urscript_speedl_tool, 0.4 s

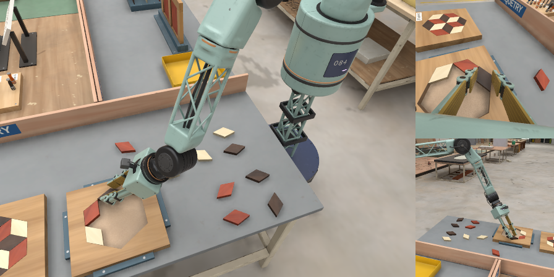R -283 867 493, -68 73 11, 16 0 99, 46. Base. Camera 928, 4 76 65, 100 -5 0

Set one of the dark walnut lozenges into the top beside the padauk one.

speedl(in_tool([-0.005, 0.003, 0.013, 0.00, 0.00, 0.00]), a=5)
rq_move(202)
set_base([0.000, 0.000, 0.000])
